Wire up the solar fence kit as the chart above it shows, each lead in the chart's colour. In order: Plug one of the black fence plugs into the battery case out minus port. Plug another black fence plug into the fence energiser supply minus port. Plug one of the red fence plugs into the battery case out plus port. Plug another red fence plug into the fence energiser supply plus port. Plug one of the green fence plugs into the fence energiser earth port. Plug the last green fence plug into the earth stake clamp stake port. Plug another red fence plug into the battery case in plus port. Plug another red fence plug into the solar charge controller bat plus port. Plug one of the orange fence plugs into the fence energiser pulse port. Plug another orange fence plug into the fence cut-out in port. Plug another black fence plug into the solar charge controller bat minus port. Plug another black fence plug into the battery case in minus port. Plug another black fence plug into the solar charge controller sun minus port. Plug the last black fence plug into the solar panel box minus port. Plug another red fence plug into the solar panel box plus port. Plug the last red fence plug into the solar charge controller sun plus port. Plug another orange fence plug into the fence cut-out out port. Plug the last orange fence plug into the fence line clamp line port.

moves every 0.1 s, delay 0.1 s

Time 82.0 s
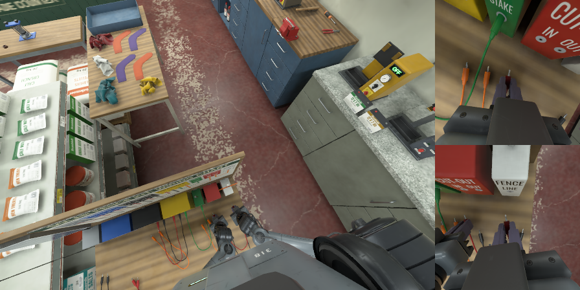C569 R525742235484595527585500552011e606641205 L497755222479593529581500559011e463649161

R501472479495507497500 L498455481496505498500
R500472479495508497500 L488457478494509497500
R499472478495508497500 L482459477494511497500
R500472479495507497500 L483459478493512497500e459488481
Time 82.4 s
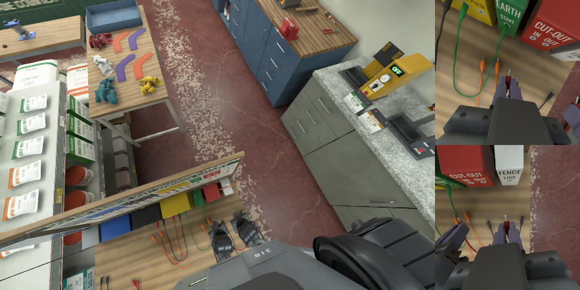C569 R526730227489597522590500543011e607639199 L495738214485596525586500551011e449645148

R501475481496506497500 L484459478493512497500e462488485
R500478485496505498500 L484462479493510497500e468489488
R500484488497504498500 L488472483495508498500
R501490492498503499500 L493482490497505499500
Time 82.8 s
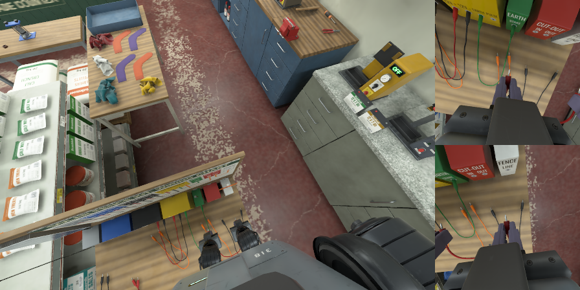C569 R526720219494599516594500535011e604638195 L488721205494598517593500537011e435640143

R500495496e498501500 L496492495498502500500
hold
hold
hold
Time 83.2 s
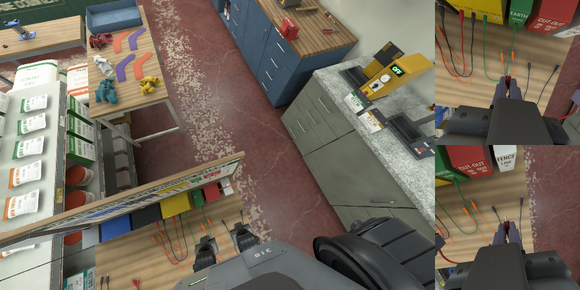C569 R526718217495599515594500533011e603639195 L486718203495599515594500534011e434639142

hold
B500503500
L500499500 B500510500
B500520500
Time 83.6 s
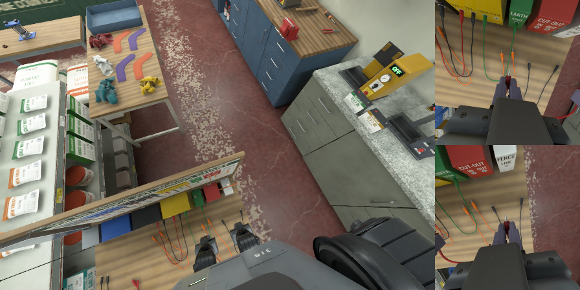C569 R526718217495599515594500533011e603638194 L487718203495599515594500534011e433639142

B500529500
B500538500
B500546500
B500553500
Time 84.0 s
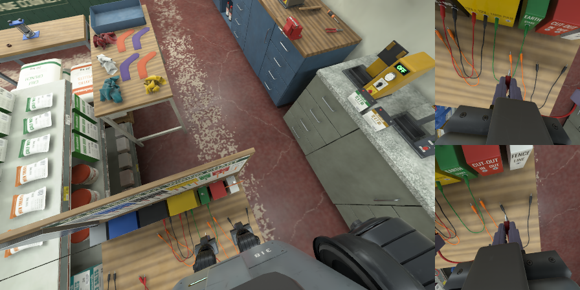C569 R526718217495599515594500533011e601638194 L487718203495599515594500534011e431639141

B500558500
B500562500
B500565500
B500566500
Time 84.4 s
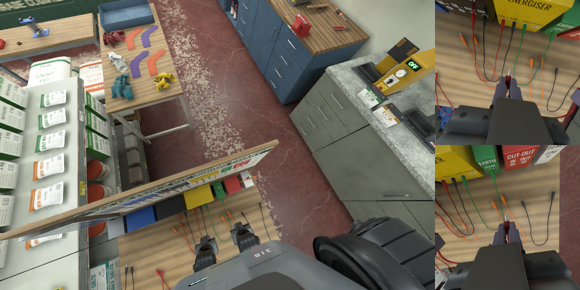C569 R526718217495599515594500533011e600638194 L486718203495599515594500534011e430639141

B500566500
B500565500
B500562500
B500558500
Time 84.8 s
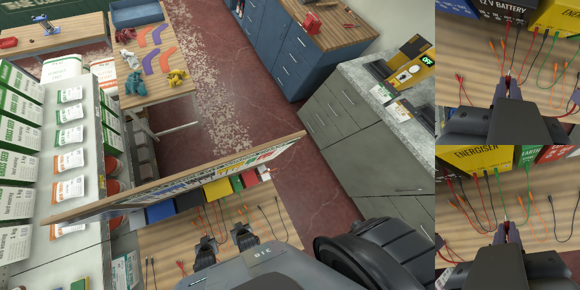C569 R526718217495599515594500533011e600638194 L486718203495599515594500534011e431639141

B500552499
R501500500 B500545499
B500538500
B500529501
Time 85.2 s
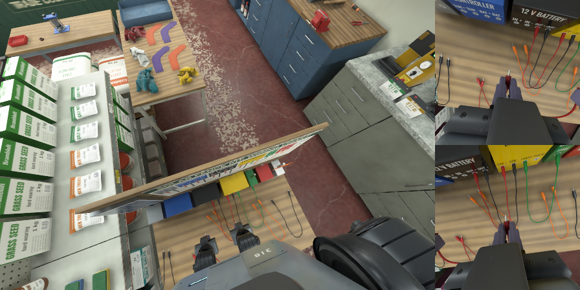C569 R526718217495599515594500533011e602638194 L486718203495599515594500534011e432639142

B500520500
B500510500
hold
hold
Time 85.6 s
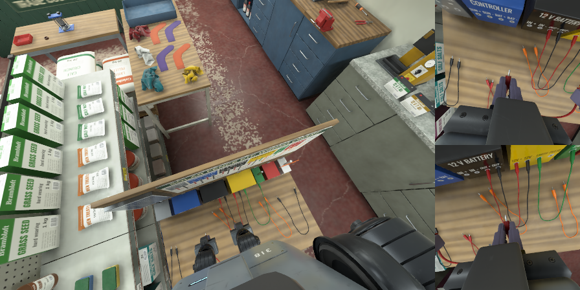C569 R526718217495599515594500533011e604638195 L486718203495599515594500534011e434639142

hold
hold
hold
hold
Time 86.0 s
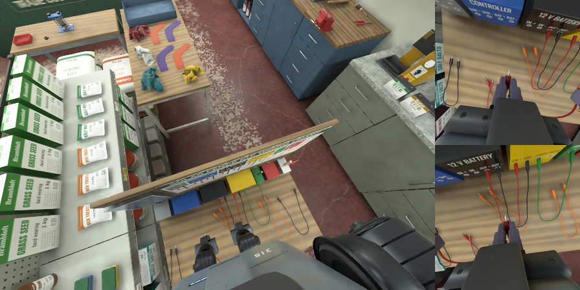C569 R526718217495599515594500533011e604638195 L486718203495599515594500534011e434639142

R488511503501500502500 L494511506503500499500
R476522507503500505500 L487523512505500498500
R466529510504500507500 L479532516507500497500
R463533511504500507500 L479537518509500496500
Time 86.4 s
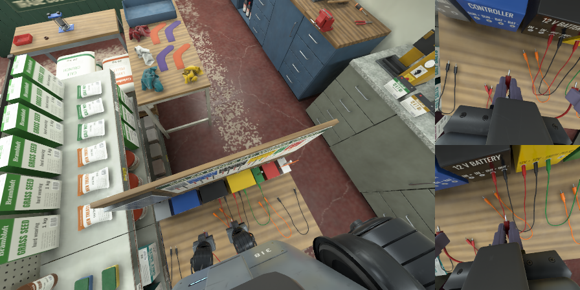C569 R517726220490598519594504533011e599641196 L481727207496598521594496534011e428637142

R461536511504500508500 L478539518509500496500
R461536512504500508500 L477539519509499495500
R461535512504501508500 L477537522508499495500
R461533514504501508500 L478534523507499497500
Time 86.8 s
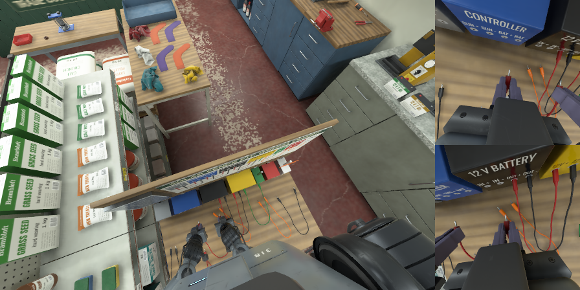C569 R500742225479595525594512533011e585646197 L472744216502594534593486533011e424637144

R468528519503500506500 L482526525505500498500
R476521523502500504500 L486517524503500498500
R484512522 L490509520e498506514
R490507517500500501500 L494505514501500500500e498504511
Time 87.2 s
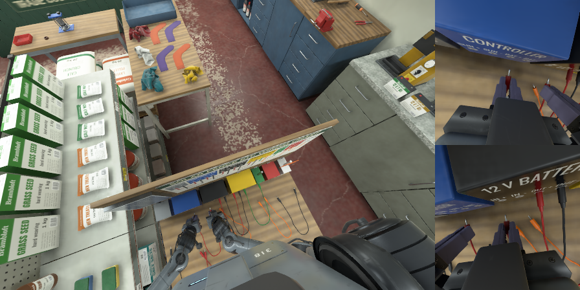C569 R488752234473592528593517533011e573649202 L465753227504592539593482533011e424641151

R496504511 L498503508
R498501506 L499501504
R499500502 L499500501
R500500501
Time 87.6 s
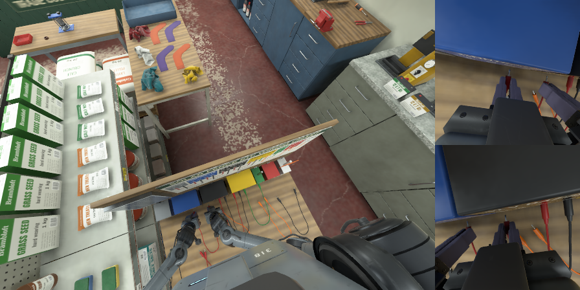C569 R487753237473592528593517533011e571650204 L464753228504592540593482533011e424642153

hold
L500500500
R500500500
hold
L500500501
R499500503 L499501503
R498500505500500501500 L497501505
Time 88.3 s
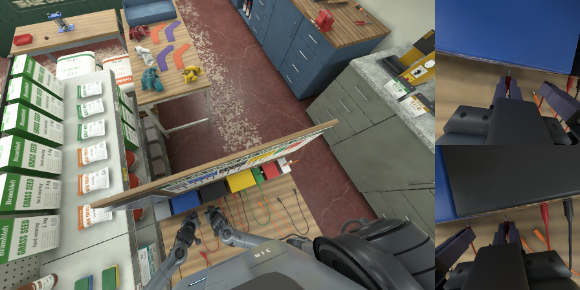C569 R487753237473592528593517533011e571650205 L464753229504592540593482533011e424642153

R498500507 L497500507
R498500508 L497499507
R497500509501501500500 L497499509500499500500
R496499510 L495499511501499501500
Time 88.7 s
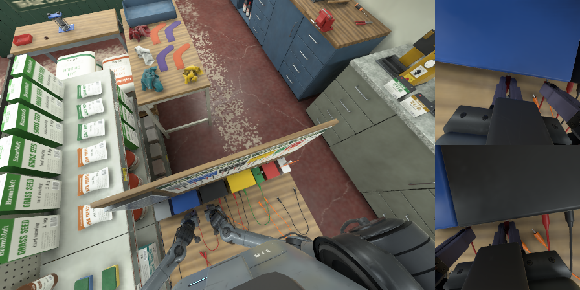C569 R486753240472592528593518533011e570650206 L463753231504592539593482533011e424642154

R496498513502501501500 L494498514503499501500
R495498515503500501500e499502508 L493498516503499501500
R494497518 L492497519504499501500
R493497520503501502500 L490496522
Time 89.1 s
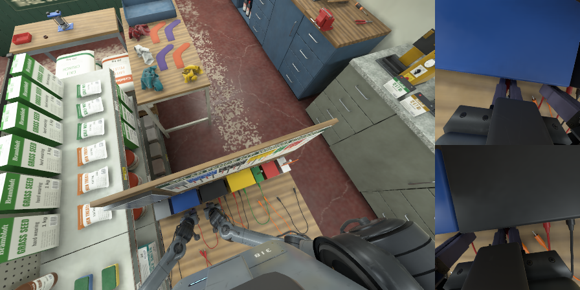C569 R485753242472592529593518533011e570651208 L462753233503592540593482533011e424642156

R493496522504502502500 L489496525505498502500
R492496524505502502500 L488496525
R492496525 L488496526
R493496523 L489496525
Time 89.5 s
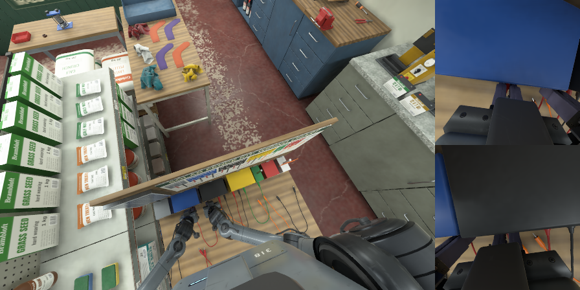C569 R485753243472592529593518533011e569651209 L462753234503592540593482533011e423643157

R495497516503501502500 L492497517503499501500
R497498508501500501500 L496499509501499500500
R499500502500500500500 L499500502500500500500
R501500497500500499500 L502501496500500500500
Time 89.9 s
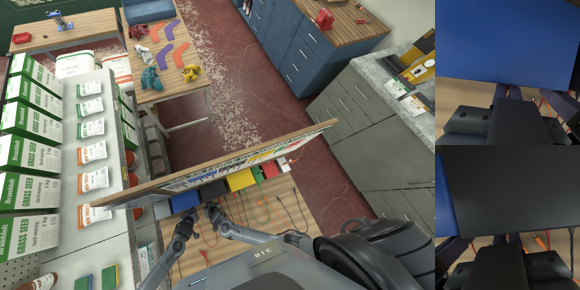C569 R485753242472592528593518533011e570651208 L462753234504592539593482533011e424642155

R501501496 L503501495499500500500
hold
R501501496499500500500
hold
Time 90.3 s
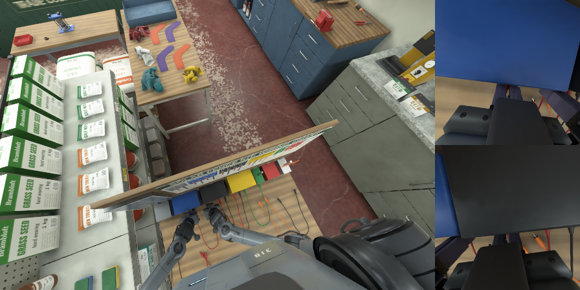C569 R485753242472592528593518533011e570651207 L462753233503592539593482533011e424643155

hold
R501501498500500500515 L501501498500500500515
R500500500 L500500500
R500500500500500500500 L500500501
hold
